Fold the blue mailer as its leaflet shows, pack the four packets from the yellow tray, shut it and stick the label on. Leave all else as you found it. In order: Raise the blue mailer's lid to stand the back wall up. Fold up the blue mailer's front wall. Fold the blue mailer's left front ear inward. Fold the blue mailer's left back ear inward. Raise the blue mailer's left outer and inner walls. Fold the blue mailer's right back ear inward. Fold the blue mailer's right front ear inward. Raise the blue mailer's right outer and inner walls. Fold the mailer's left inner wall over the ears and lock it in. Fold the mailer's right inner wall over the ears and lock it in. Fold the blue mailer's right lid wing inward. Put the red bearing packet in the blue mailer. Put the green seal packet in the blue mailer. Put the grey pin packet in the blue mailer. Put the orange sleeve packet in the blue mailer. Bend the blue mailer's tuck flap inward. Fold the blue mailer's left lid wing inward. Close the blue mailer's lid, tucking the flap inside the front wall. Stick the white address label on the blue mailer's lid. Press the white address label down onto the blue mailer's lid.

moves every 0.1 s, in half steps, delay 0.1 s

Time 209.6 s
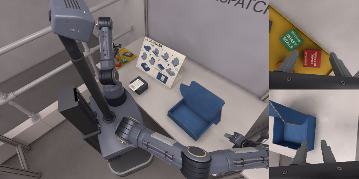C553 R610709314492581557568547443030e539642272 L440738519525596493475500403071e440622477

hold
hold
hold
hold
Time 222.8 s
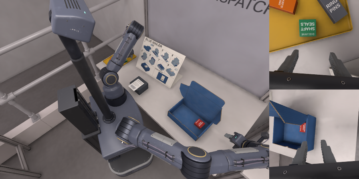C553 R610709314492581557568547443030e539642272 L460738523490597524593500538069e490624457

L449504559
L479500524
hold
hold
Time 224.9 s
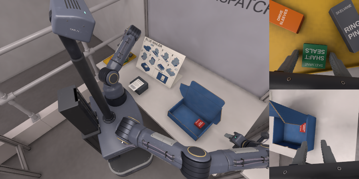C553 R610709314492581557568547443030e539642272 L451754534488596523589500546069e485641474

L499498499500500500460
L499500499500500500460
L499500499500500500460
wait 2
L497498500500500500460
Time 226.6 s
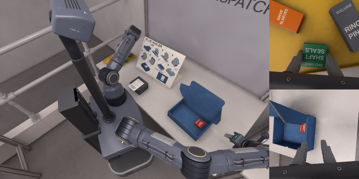C553 R610709314492581557568547443030e539642272 L451754534488596523589500546048e485641474

L522400469500508500500e516428438
L537430441500512500500e516434432
L557458419500516500500
L571474401499520499500
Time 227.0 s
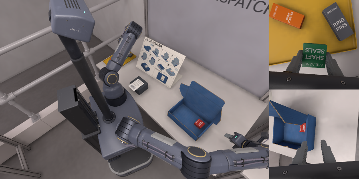C553 R610709314492581557568547443030e539642272 L455737528489596524591500542048e487628463

L573484396497522500500
L573484396499522501500
L573484396500522500500e520464405
L576484393500522500500
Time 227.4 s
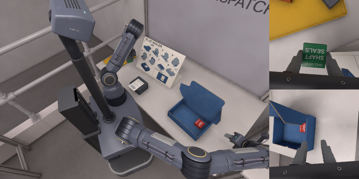C553 R610709314492581557568547443030e539642272 L470733508492596525596500528048e490616446

L573484396500522500500
L572486397500522500500
L575486394499522499500
L575484394499522499500
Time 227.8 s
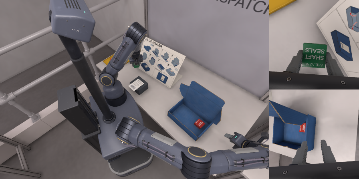C553 R610709314492581557568547443030e539642272 L483730489496596527599500514048e493610424

L572484397497522500500
L573486396499522501500e498512373
L572488397500522500500e491520377
L575492394499524499500e483522383
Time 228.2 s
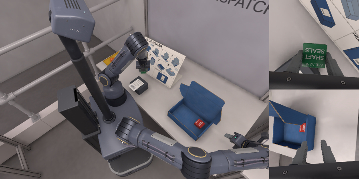C553 R610709314492581557568547443030e539642272 L501727464500596526600501497048e493610399

L571498396499524499500
L568504396499522499500
L569506391499522499500
L569508391499522499500
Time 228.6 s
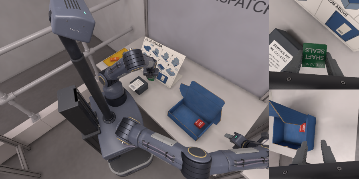C553 R610709314492581558568547443030e539642272 L514726445504596526598501482048e488615376

L569508391499522499500e476538430
L569508394499522499500e479540435
L571506393499522499500
L572504391500522500500
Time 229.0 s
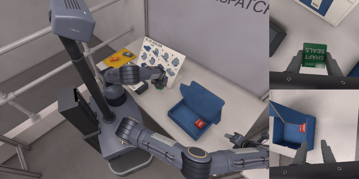C553 R610709314492581557568547443030e539642272 L530728419509596525594500466048e482622361

L571502393499524501500
L569502394497524500500e495536468
L571502396499522499500
L571502396499522499500
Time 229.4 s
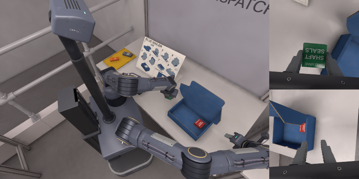C553 R610709314492581557568547443030e539642272 L544728400512597523588501452048e480630352

L572500391499522499500
L572500394499522499500e520544486
L571502396500522500500e525550488
L571502396499524499500e532552495
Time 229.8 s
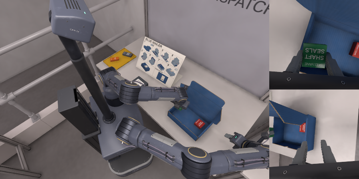C553 R610709314492581557568547443030e539642272 L561729375516596521578501438048e482638348

L571500393499524499500
L568504399499522499500
L557518416499518499500
L544532437499514499500
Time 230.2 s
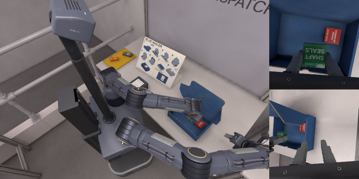C553 R610709314492581557568547443030e539642272 L573729355519596519569501427048e489649348

L522524469
hold
hold
hold
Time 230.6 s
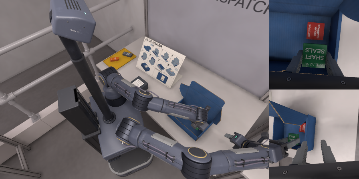C553 R610709314492581557568547443030e539642272 L581735344520596517563500422048e495657350

hold
hold
L497496503
L499496504
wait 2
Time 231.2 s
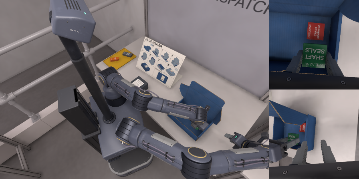C553 R610709314492581558568547443030e539642272 L581734344520597517563500422048e495657350

hold
L499532501
L499566501
L497584503
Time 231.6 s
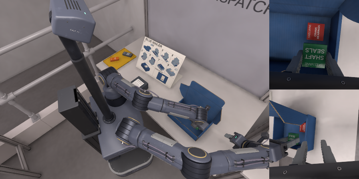C553 R610709314492581558568547443030e539642272 L582736344520596517563500422048e495658350

L497574503e513552498
L496556501e510544498
L497540500500500500514
L499518501
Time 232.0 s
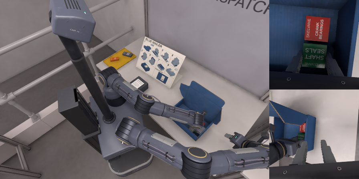C553 R610709314492581558568547443030e539642272 L581751344520597517563501422048e497667349

hold
L499496501499500499500
L497496500
hold
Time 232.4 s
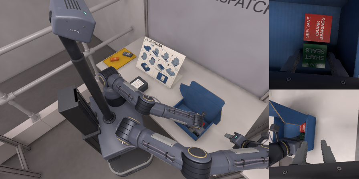C553 R610709314492581558568547443030e539642272 L582754344520597517563500422062e498669350

hold
hold
L497454503
L497410503
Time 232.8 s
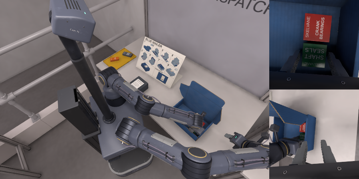C553 R610709314492581558568547443030e539642272 L581754344520597516563500422062e498669350

L497386500
L492394509500502500496
L476420533500506500500e472438495
L457448561500510500500e457434489
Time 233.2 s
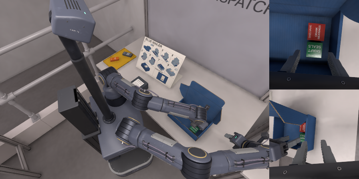C553 R610709314492581558568547443030e539642272 L581735345521597516562500422062e495656350

L438476587500512500500
L428490600500514500500
L424498607501516501500
L425498609503518500500
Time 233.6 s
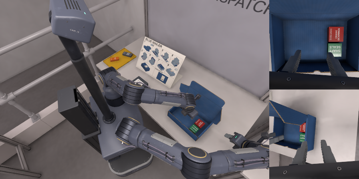C553 R610709314492581558568547443030e539642272 L569728363522597513554499416058e485640349

L424498610503518500500e481428540
L422498609500518500500e488430553
L424498607500516500500e497430567
L424498607501516501500e503430583
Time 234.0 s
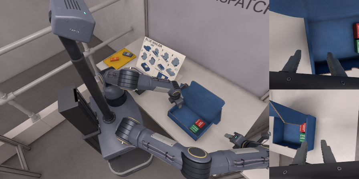C553 R610709314492581558568547443030e539642272 L555728383524596511544499410058e481624358

L424498607501516501500e506434595
L424498607501516501500
L425496609500518500500
L425496609500518500500
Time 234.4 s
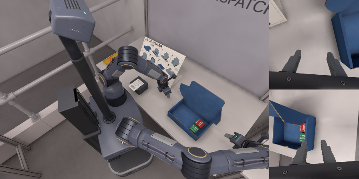C553 R610709314492581558568547443030e539642272 L538727407525596508532500405058e482610378

L427494607501516501500
L428494606501516501500
L429492607500516500500
L430490613500518500500
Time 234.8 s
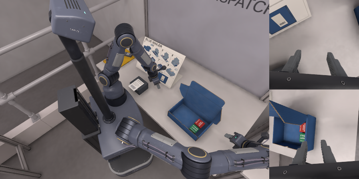C553 R610709314492581558568547443030e539642272 L524726430526597505520500402058e479600407

L431492611501518501500
L434496611501516501500e448500591
L434502614500516500500e452508587
L437506614500516500500
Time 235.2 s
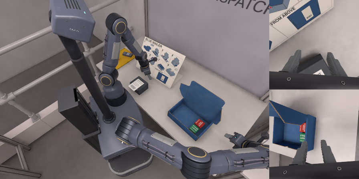C553 R610709314492581558568547443030e539642272 L510725452526597502507500400058e467598432

L438510615501518501500
L438514615501518501500
L439516614500516500500
L438516615500516500500
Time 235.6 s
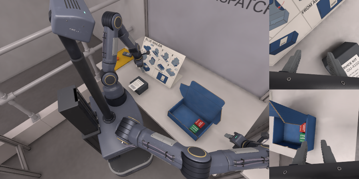C553 R610709314492581558568547443030e539642272 L498727476526597498495500400058e459601447

L437516617500518500500
L437514617501518499500e501538557
L439514614501516499500
L439514617501516501500
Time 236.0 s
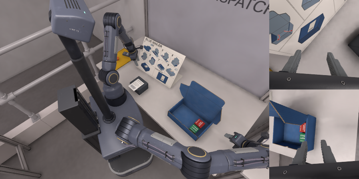C553 R610709314492581557568547443030e539642272 L487730497526596495484499401058e457608460

L441516613501516501500
L438516615500518500500
L439514611501518499500
L439514614501516499500
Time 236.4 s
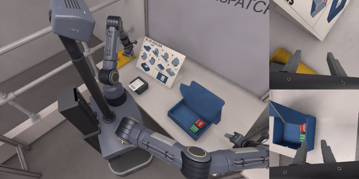C553 R610709314492581557568547443030e539642272 L474734524525596491470499405058e457619473

L441514613503516500500
L441514613501516501500
L446512604501516499500
L452512595501514499500
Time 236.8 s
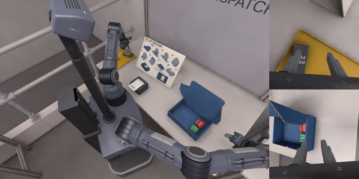C553 R610709314492581557568547443030e539642272 L462737547523597489459499409058e452636485

L463508573503510500500
L478504540
hold
L500496500501500499500
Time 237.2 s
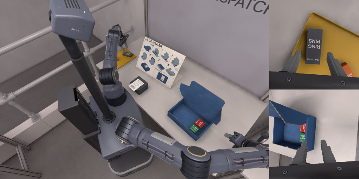C553 R610709314492581557568547443030e539642272 L456739559523597487453499412058e447654493

hold
hold
L508522494500500500497
L517546488500498500500e518516501
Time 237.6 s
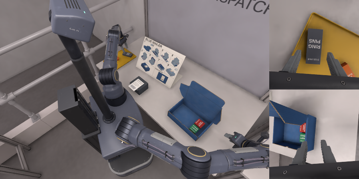C553 R610709314492581557568547443030e539642272 L456739559523596488453500412058e447655493

L515558487e518522501
L508550491
L503540497
L500538497
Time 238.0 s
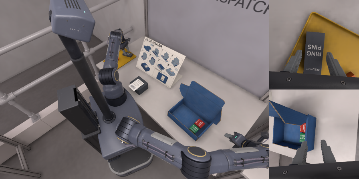C553 R610709314492581557568547443030e539642272 L458749557523596488454500411055e449659494

L499524499
hold
hold
L499498499500500500460
L497498500500500500460
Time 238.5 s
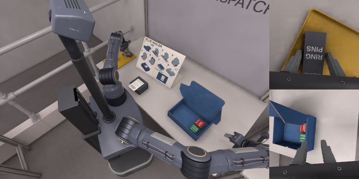C553 R610709314492581557568547443030e539642272 L459754557523596488454500411055e449662495

L497498500500500500460
L499498499
L500498497500500500460
L500498497500500500490
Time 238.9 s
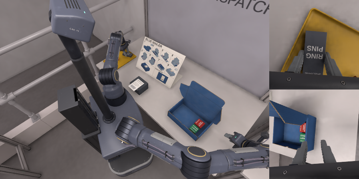C553 R610709314492581557568547443030e539642272 L459754557523596488454500411044e449663495

L499498499500500500490
L499498499500500500490
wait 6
L499498496
hold
hold
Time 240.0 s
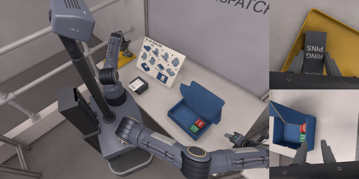C553 R610709314492581557568547443030e539642272 L459754557523596488454500411044e449662495

hold
L500448497
L503398491
L514374477503496500500
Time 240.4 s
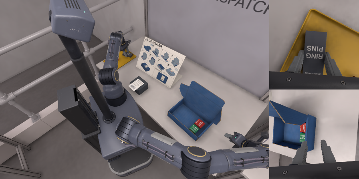C553 R610709314492581557568547443030e539642272 L459754557523596487454499411044e449660494

L525386454500490500500
L537396436500486500500
L546406424500484500500e526386433
L551412416500484500500e523392425
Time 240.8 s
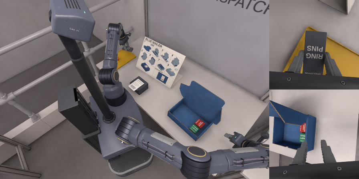C553 R610709314492582557568547443030e539642272 L463729549524597490459500409044e452636485

L551420413499482499500
L550436409499482499500
L554452404499482499500
L557472399500482500500
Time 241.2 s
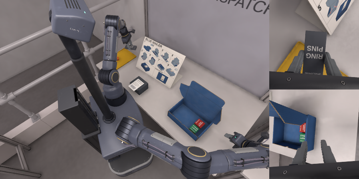C553 R610709314492581557568547443030e539642272 L474713531525597493471501404044e454615469

L556486396499484501500
L561496389497484500500
L559502390499484499500
L561504389500482500500
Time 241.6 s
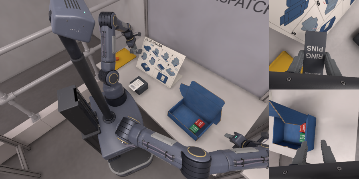C553 R610709314492581557568547443030e539642272 L486710510525597496484500401044e451604455

L561504386500482500500
L561504389499482499500
L561504389499482499500e505484466
L561504389499482499500e516488466
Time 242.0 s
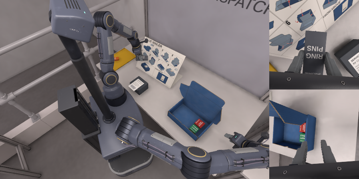C553 R610709314492581557568547443030e539642272 L499711487526597499496500400044e448599446

L559504387500484500500e524490464
L559504387500482500500
L559504390499482499500
L562504387499482499500
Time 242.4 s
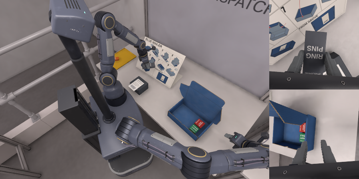C553 R610709314492581557568547443030e539642272 L512713464526597503509501400044e452596438

R497498500 L562504387499482499500
L559504387499482499500
L558504392499482499500
L559504387500482500500
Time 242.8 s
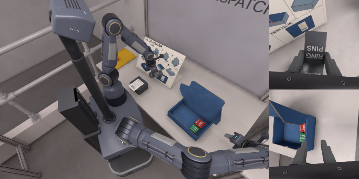C553 R610709314492581557568547443030e539642272 L524714441525597506522501402044e464595424

L561506389500482500500
L559506390499484499500e544524395
L561504389499484499500
L559504390499482499500
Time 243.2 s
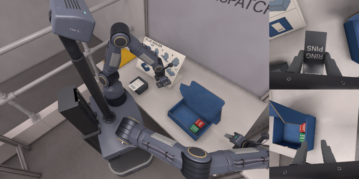C553 R610709314492581557568547443030e539642272 L537716418524597510534501406044e474598403

L562506390499482499500
L563510392499482499500
L566516394499484499500
L568522401499484499500
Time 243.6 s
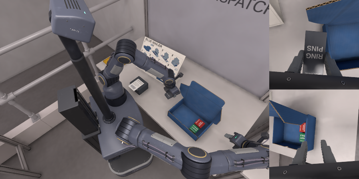C553 R610709314492581557568547443030e539642272 L550718395523597512546501411044e480607382

L571528407499482499500
L575532408500482500500
L577538413500484500500
L564548428499486499500
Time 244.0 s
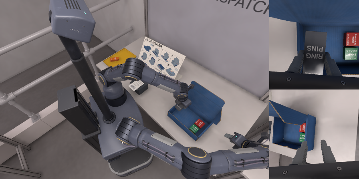C553 R610709314492581557568547443030e539642272 L563723377521597515556500417044e489622367

L546552450499490499500
L524536473
hold
L500496503500500497500
